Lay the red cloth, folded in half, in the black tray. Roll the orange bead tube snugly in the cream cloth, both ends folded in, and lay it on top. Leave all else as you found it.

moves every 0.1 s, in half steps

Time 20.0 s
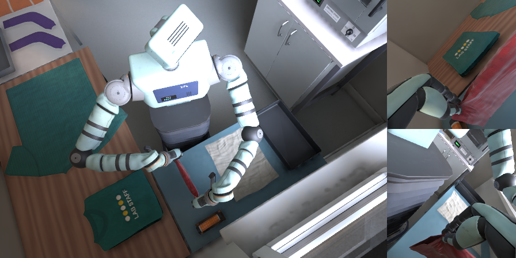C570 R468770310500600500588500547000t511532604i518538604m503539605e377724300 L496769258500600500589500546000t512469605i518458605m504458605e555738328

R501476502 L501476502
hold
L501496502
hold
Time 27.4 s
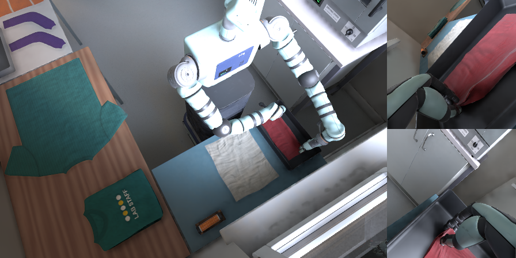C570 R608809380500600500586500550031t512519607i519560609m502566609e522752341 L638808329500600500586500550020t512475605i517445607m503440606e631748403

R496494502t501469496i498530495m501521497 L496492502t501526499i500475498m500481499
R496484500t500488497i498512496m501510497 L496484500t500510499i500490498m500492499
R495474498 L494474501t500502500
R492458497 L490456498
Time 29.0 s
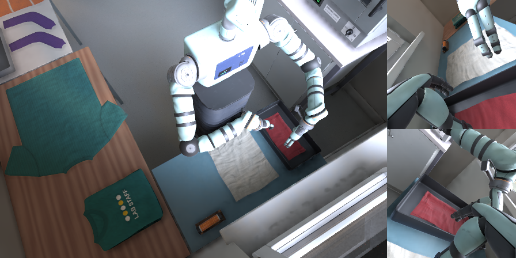C570 R574782347500600500599500511081t512489603i517586605m503590605e483741315 L611785337500600500555500584066t513500605i518421605m503421605e639752426

R428494419500534500500 L441500529500464500500
R431496418500532500500 L439500529501464502500
R437498415497530499500 L440500531501462502500
R442498412496528497500 L440500531500462500500
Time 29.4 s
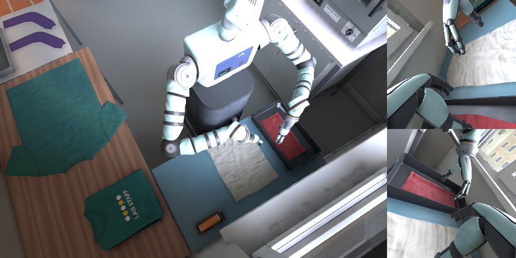C570 R559781329501600500599499486081t512489603i517586605m503590605e464737314 L599785343500600500529500596066t513500605i518421605m503421605e636757430

R446500411498526496500 L440500531500464500500
R448502410498526496500 L441502529501464502500
R448502410496526495500 L441504529501462502500e441548497
R448500410496526495500 L441508529500462500500
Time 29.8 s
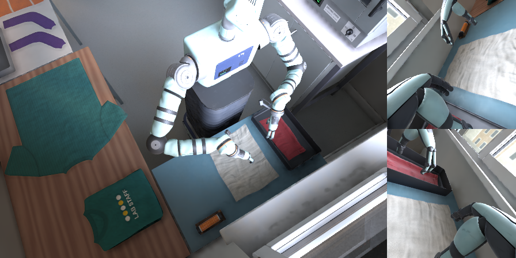C570 R548782308504600498594495467081t512489603i517586605m503590605e450732317 L585786349500600500501500600066t513500605i518421605m503421605e626766431

R448500410496526495500 L438512528500464500500
R448500410496526495500 L439514525500466500500
R450500409496526495500 L441516524502466499500
R448502410498526496500 L443514525502466499500
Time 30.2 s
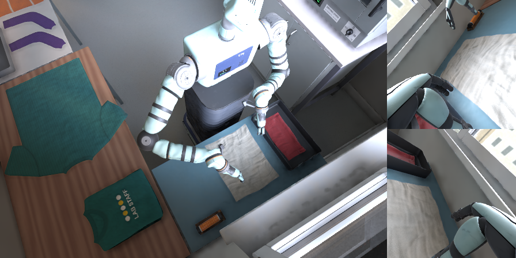C570 R537782290507600495587491451081t512489603i517586605m503590605e442728319 L574789354500600500477500597066t513500605i518421605m503421605e607777431

R449500412497526495500 L447514523499468498500
R449500412496526495500 L459510517499476498500
R450500411496526497500 L473504513500486500500
R450502411496526497500 L488502508500494500500
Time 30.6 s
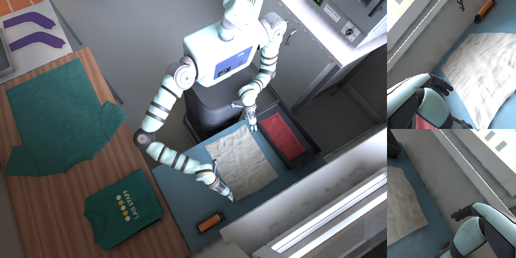C570 R524783267509599492574487434081t512489603i517586605m503590605e440727320 L563792358500600500457500590066t513500605i518421605m503421605e593781433

R452504414496526497500
R452514419496524497500
R452524423496522497500
R455532430497520499500
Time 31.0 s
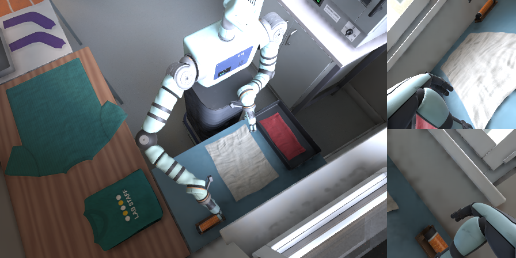C570 R513787248510599488560485422081t512489603i517586605m503590605e442728319 L562792359501600500456500590066t513500605i518421605m503421605e592781434

R462534439498520501500
R472526456498514501500
R483516473498508501500
R493506490
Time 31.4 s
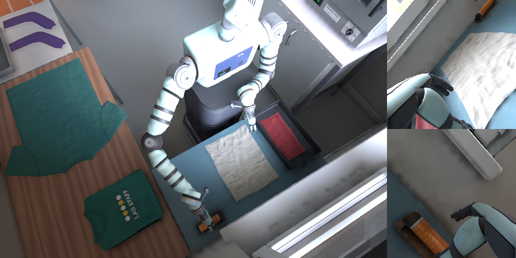C570 R506793237509599487552484416081t512489603i517586605m503590605e447732318 L562792358501600500456500590066t513500605i518421605m503421605e592781434

hold
R502496504
hold
R501496502
hold
L502498504
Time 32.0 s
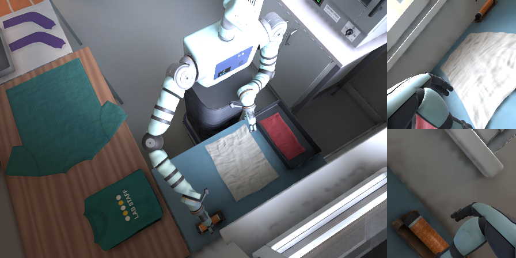C570 R506794237509599487551484416081t512489603i517586605m503590605e447732318 L562792359501600500456500590066t513500605i518421605m503421605e592781434

L504498503
hold
hold
hold
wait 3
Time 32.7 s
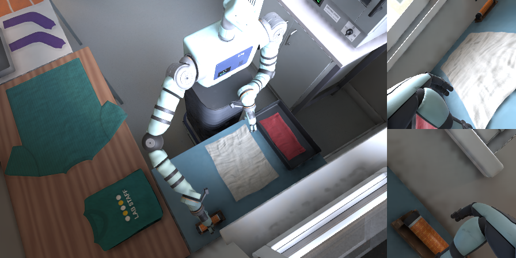C570 R506794237509599487551484416081t512489603i517586605m503590605e447732318 L563793359501600500456500590066t513500605i518421605m503421605e592781434

R503506501t500507501i500499500m500497500 L498522501t500498500i500504500m500503500e521496499
R504518500t500510501i500497500m500495500 L497548499t500496500i500506500m500505500e535492499
R506534499i500498500m500494500 L501558497t500496500i500506500m500505500e534492501
R508546498t500506500m500494500 L501558497t500496500i500506500m500505500e529494500
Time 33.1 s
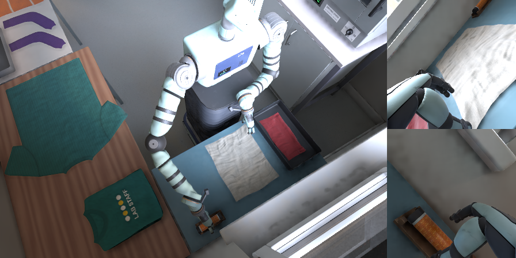C570 R507800236509599487551484416071t513499604i517580607m503584605e450734318 L562803358501600500456500590057t513497605i518427605m503426605e598780434

R505546497t500506500m500494500 L499552498t500496500i500506500m500505500e521494499
R503540496t500507500m500494500 L498544501t499496500i500505500m500505500e516496497
R504526498t500507500i501508498m500495500 L498530501t499496500i500505500m500505500
R503514501t500507500m500495500 L501518502t500496500i500505500m500505500
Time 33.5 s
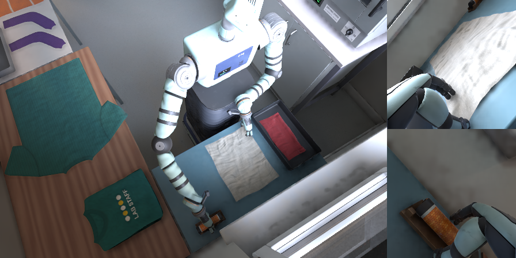C570 R508808235509599487551484416061t513506604i518583606m503577605e456739318 L562812357501600500456500590047t513492605i518434605m503432605e601779433

Rt500506500m500495500 L503506501t500496500i500505500m500505500
R501498502t500505500m500495500 L502504499t500496500i500505500m500505500
Rt500505500m500495500 L503504496t500496500i500504500m500505500
Rm500495500 L505504496t500495500i500504500m500504500
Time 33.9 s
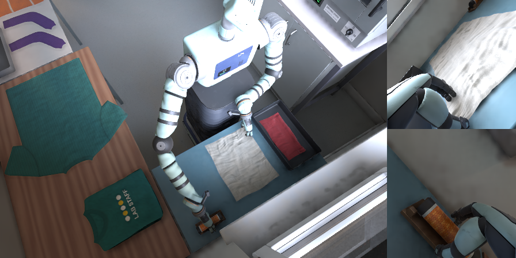C570 R508809235509599486551484416054t513512604i518587605m504571605e457740318 L562812356501600500456500590040t512491605i517439605m503438605e602779433

Rt500503500m500495500 L505504497i500504500m500504500
Rt500503500m500495500 L505504497t500494500i500504501m500504501
Rm500495500 L505504496m500504501
Rt500502500m500495500 L505504496t500494500i500504501m500504501
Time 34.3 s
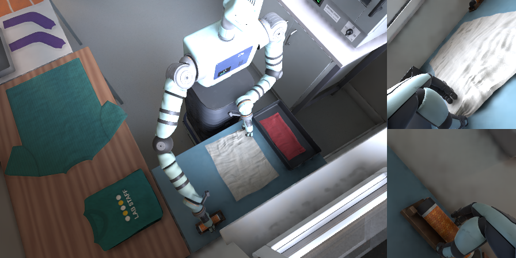C570 R508809235509599487551484416048t513515604i518587605m504565605e457740318 L563812355500600500456501590030t512487605i517445605m503443605e602779432

Rt500502500m500495500 L505504497t500494500i500505500m500505500
Rt500502500m500495500 L504504498t500494500i500505500m500505500
Rt500502500m500498500 L504504498t500494500i500505500m500505500
Rt500502500m500501500 Lt501493500i500505500m500505500
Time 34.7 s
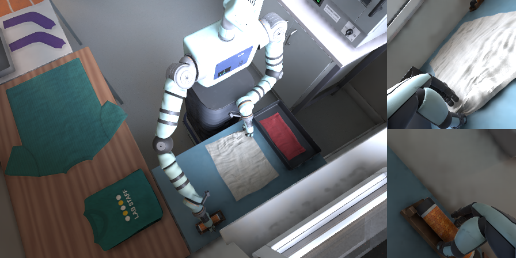C570 R508809235509599487551484416045t513517604i518587605m504562605e457740318 L564812354500600500456500590022t512484605i517450605m503449605e602779431

Rt500502500 Lt501492500i500505500m500505500
Rt500502500 Lt500492499i500505500m500505500
Rt500502500 Lt500491499i500505500m500505500
Rt500502500 Lt500491499i500505499m500505500
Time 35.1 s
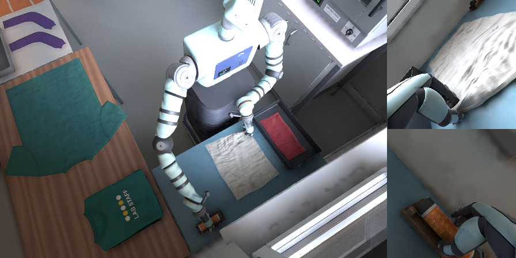C570 R508809235509599486551484416044t513519604i518587605m504564605e457740318 L564812354500600500456500590010t512478605i517456606m503455605e602779431

Rt500502500 L501504502500500500500i500505499m500505500
Rt500498500i500499500m500499500 Lt500494500i500504499m500505500
Rt500503499i500496501m500498499 Lt501494500m500504500
Rt500499500i500498500m500498500 Lt501493500
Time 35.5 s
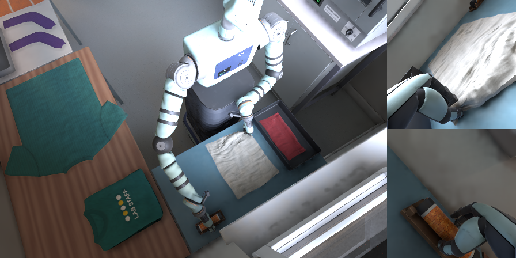C570 R508809235509599486551484416041t513521604i518585605m504563605e457740318 L563812354500600500456500590000t512474605i517461605m503461605e602779431

Rt500502500i500495500m500499500 Lt501491499
Ri500496500 Lt501490499
Ri500495500 Lt501489499
R502496504t500502500i500496500 Lt501492498
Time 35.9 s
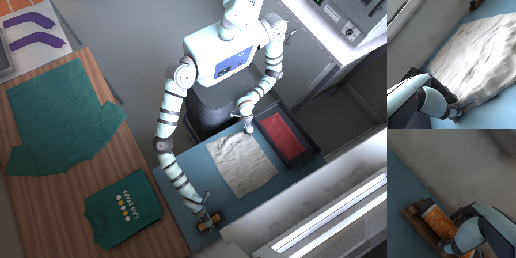C570 R508809235509599486551484416038t513521604i518580605m504563605e457740318 L563812354500600500456500590000t512472606i518460605m503461605e602779431

Ri500496500 L504506503t502485495i499507497m500504498
R503496501i500496500 Lt502479492i499511495m501506497
Rt500497500i500496500 Lt502477491i498512494
Ri500496500 Lm501506497
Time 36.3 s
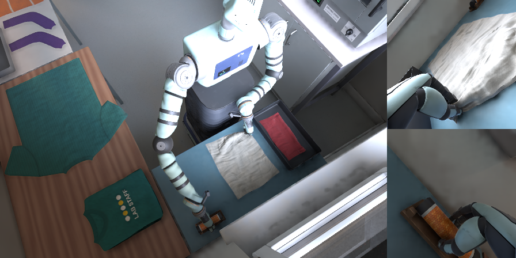C570 R508809235509599487551484416036t513521604i518574605m504563605e457740318 L564812354500600500456500590000t512471606i518460605m504461606e602779431

Ri500495500 Lt503478492
Rt500498500i500495500
Rt500498500i500495500
Ri500495500 Li496511495
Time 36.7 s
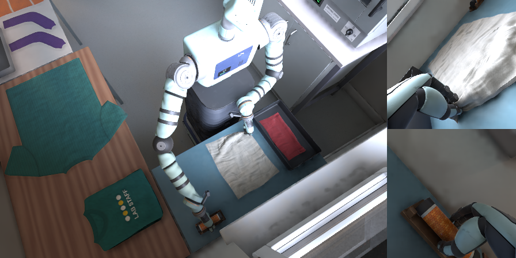C570 R508809235509599486551484416035t513518604i518568605m504563605e457740318 L564812354500600500456500590000t513471606i520461604m504462605e602779431

Ri500495500
Rt500499500i500495500
Ri500495500
Rt500499500i500495500
Ri500497500
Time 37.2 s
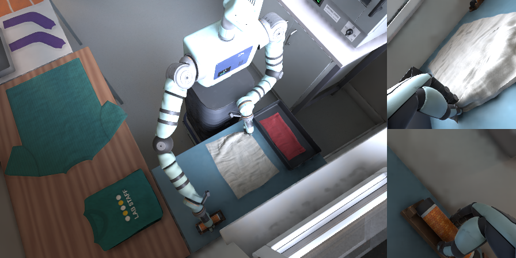C570 R508809235509599486551484416033t512517604i518562606m504563605e457740318 L564812354500600500456500590000t513471606i519461604m504462605e602779431

Rt501505499i500496499m500498499
Rt501512498i500492498m500496499
Rt501516496i499489497m500494498
Rt501512497m500495499
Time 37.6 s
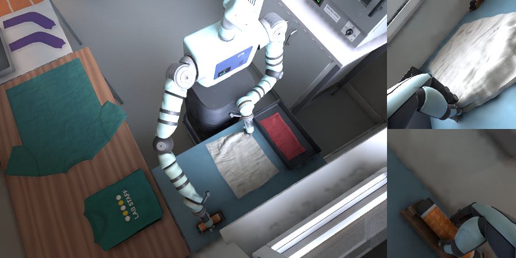C570 R508809235509599487551484416026t513522603i518561605m503561605e457740318 L564812354500600500456500590000t513471606i519461604m504462605e602779431

R500488504t501513497i500489498m500494499
R499478507t501512497i500489498
R497466512500498500500
R500454518500494500500t501513497
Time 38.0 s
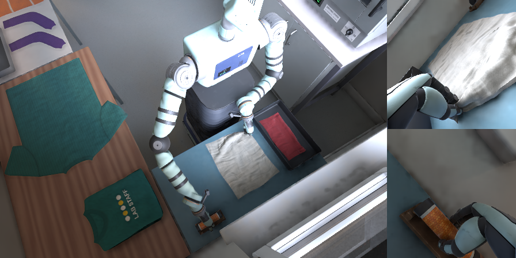C570 R508805236508599487552484416026t513521604i518560605m503560605e454738318 L564812354500600500456500590000t513471606i519461604m504462605e602779431

R509454527500486500500
R517464541500478500500
R523474549500470500500
R528480553500464500500
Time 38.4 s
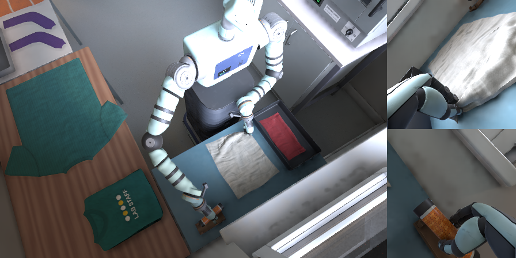C570 R511798245511599488567484427026t513521604i518559605m503560605e447733319 L564812354500600500456500590000t513471606i519461604m504462605e602779431

R531484556500462500500
R532484558502462499500
R532484558502464499500
R532486558500464500500
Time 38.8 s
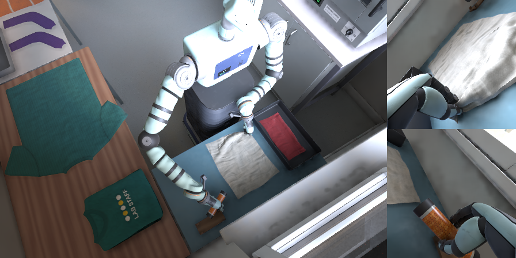C570 R518795257513599492584484448026t513521604i518559605m503560605e443732320 L564812354500600500456500590000t513471606i519461604m504462605e602779431

R532486558500462500500
R532484558500462500500
R534484557502462499500
R533486555502462499500
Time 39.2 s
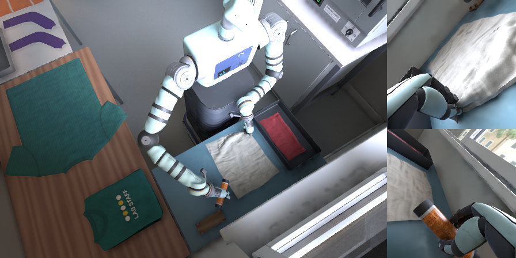C570 R524793268515599495594484471026t513521604i518559605m503560605e442733321 L564812354500600500456500590000t513471606i519461604m504462605e602779431

R533488555500462500500t502515496i500491498m500496499
R534490557501462502500
R533492555499462503500
R535498554499462503500
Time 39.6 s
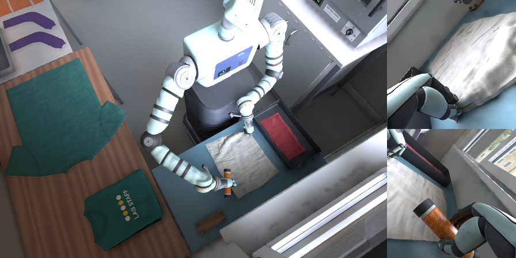C570 R531791280515599499599485499026t513521604i518559605m503560605e445734320 L564812354500600500456500590000t513471606i519461604m504462605e602779431

R534502552499464503500
R534504552498464505500e528504489
R535506554498464505500e532504487
R535506554498464505500e535508490
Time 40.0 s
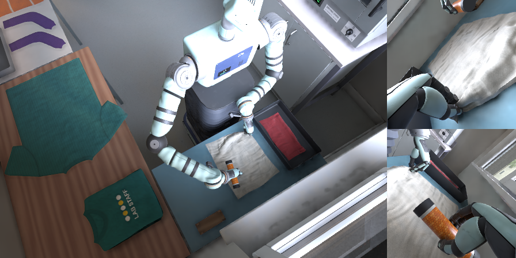C570 R539793293511599501595489530026t513521604i518559605m503560605e451736318 L564812354500600500456500590000t513471606i519461604m504462605e602779431

R534506552498464505500
R534504552497464504500
R534506552497464504500
R534506552498464505500
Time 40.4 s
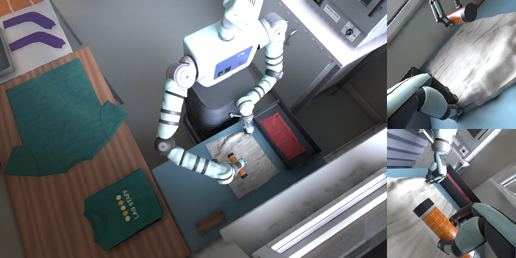C570 R547795304507600502583493555026t513521604i518559605m503560605e459738316 L564812354500600500456500590000t513471606i519461604m504462605e602778431

R534506552498464505500
R535504554498464505500
R535504554496464506500
R534506552496464506500
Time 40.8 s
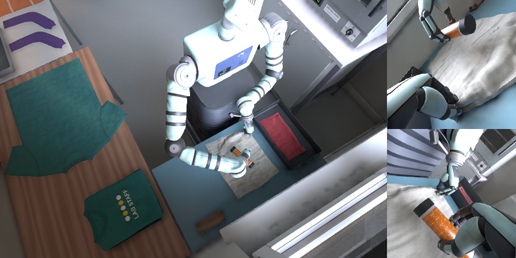C570 R554797316502600501565498576026t513521604i518559605m503560605e470740315 L564812354500600500456500590000t513471606i519461604m504462605e602779431

R531512550497464504500
R528518549499466503500
R524526540499474503500
R517534530498480501500
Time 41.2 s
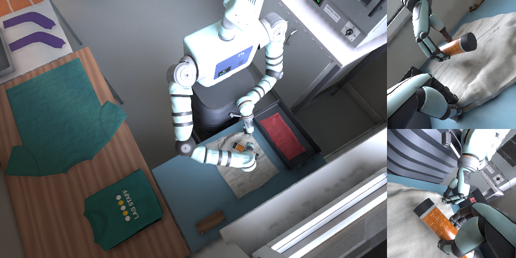C570 R559803325500600500546500589026t513521604i518559605m503560605e481743316 L564812354500600500456500590000t513471606i519461604m504462605e602779431

R510534520500488500500
R503530512500494500500
R501522506
R502512504
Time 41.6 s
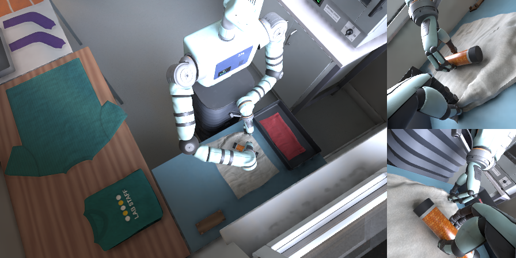C570 R560810327500600500542500591026t513521604i518559605m503560605e485747319 L564812354500600500456500590000t513471606i519461604m504462605e602779431

R501504502
hold
hold
Rt502513496i499492498
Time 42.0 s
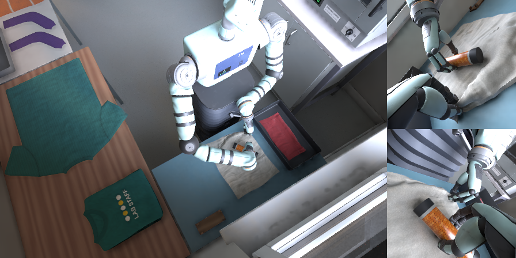C570 R560810327500600500542500591026t513521604i518559605m503560605e485747319 L564812354500600500456500590000t513471606i519461604m504462605e602779431

Rt501506499i500496500m500498500 Lt504468486i496517491m501509495
R501494502t500499500i501500500m500501500 Lt506458475i495523485m501513491
Ri500501500m500501500 Li495524484
Rt500498500i500501500m500502500 Lt506458474
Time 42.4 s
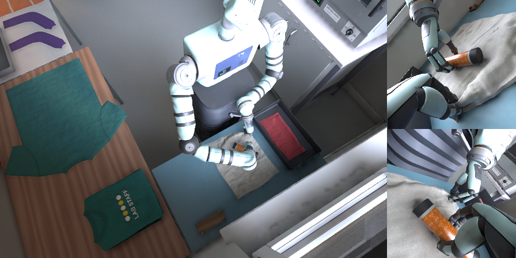C570 R560810327500600500542500591029t513519604i519561606m503561605e485747319 L564812354500600500456500590000t512470605i518461605m503464605e602779431

R500494500t500498500i500502500m500502500
R500484500t500497500i500504500m500504500
R498474501t500490500i500510500m500509500
R494460501500504500500t500487500i499512500m500512500
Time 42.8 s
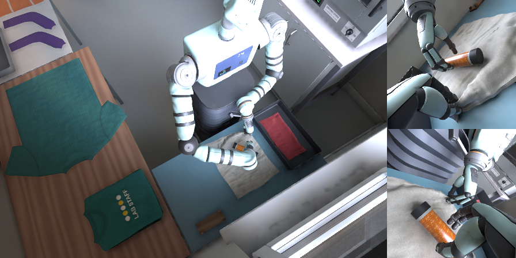C570 R560806327500600500542500591043t513513604i518568606m503568605e484746318 L564812354500600500456500590000t512470605i518460605m504463605e602779431

R483450502500508500500m500509500
R461456503500514500500
R441468502501522502500 L501504502
R425478501503530501500 L499496498500502500500
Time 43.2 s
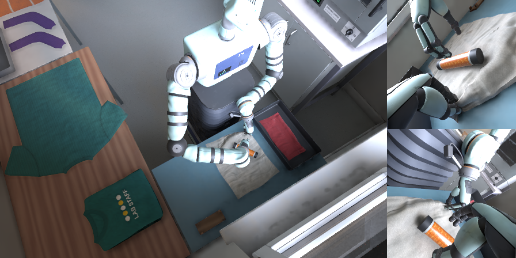C570 R552798327500600499552501586057t513505604i517575606m503575605e472741315 L564812354500600500456500590000t512470605i518460605m504463605e602779431

R413486500502534499500 L497486493500506500500
R410488501500536500500 L492468484499512498500
R413488504501536502500 L489454477499518498500e510490466
R423492506503534501500e410466525 L487450473500522500500e515484457
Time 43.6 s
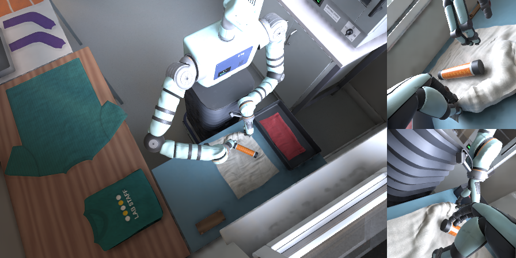C570 R531795327500600500575500566058t513505604i517575606m503575605e448736319 L562805349501600500466500594000t512469605i518460605m504463605e603777426

R434498510500534500500 L488452470500528500500
R450508515500536500500 L489456468500532500500
R463516520501536502500 L489462463499532503500
R470518521501534502500 L486470458499534503500
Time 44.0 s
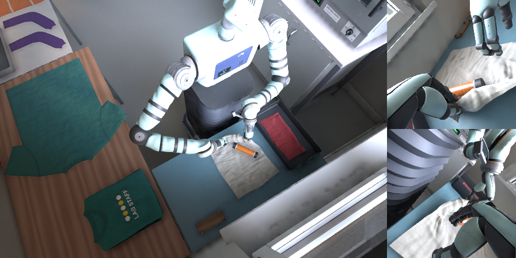C570 R520798330500600500590500543058t513505604i517575606m503575605e434731326 L559797341500600500489500599000t512469605i518460605m504464605e607773416

R473520522500534500500 L484478452500536500500
R475518521500534500500 L482490449500534500500
R475516521500532500500 L481502447498534501500
R482512518500524500500 L485514450498534501500
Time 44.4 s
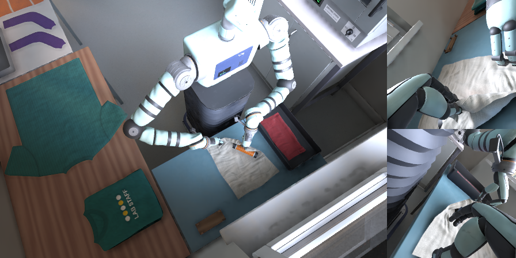C570 R515802334500600500598500522058t513505604i517575606m503575605e426731333 L555796330501600500513500599000t512469605i518461605m504463605e611765405

R490506511500514500500 L488526457501534502500
R496502506500506500500 L492536466501530502500
L493540472498526501500
L495540480498520501500
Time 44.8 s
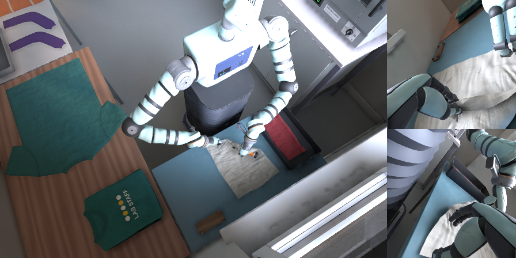C570 R514803335500600500599500515058t513505604i517575606m503575605e424732335 L553804321501600501537499593000t512469605i518461605m504463605e611760398

L495536485498512501500
L494524492498508501500
L496514497
L500506500500502500500
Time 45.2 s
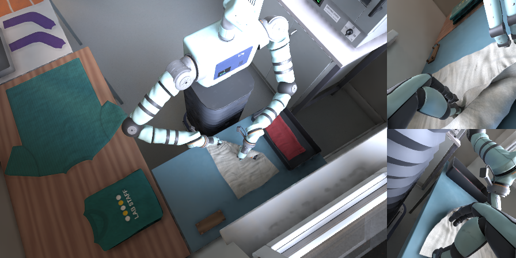C570 R514803335500600500599500515058t513505604i517575606m503575605e424732335 L552809319500600500542500591000t512469605i518461605m504463605e609760397

hold
hold
hold
R498514501500506500500t500504500i500499500m500497500 Lt506460476m501511492
R497530499500510500500t500507500i500496500m500495500 L499496503t504472486i498513493m500501497
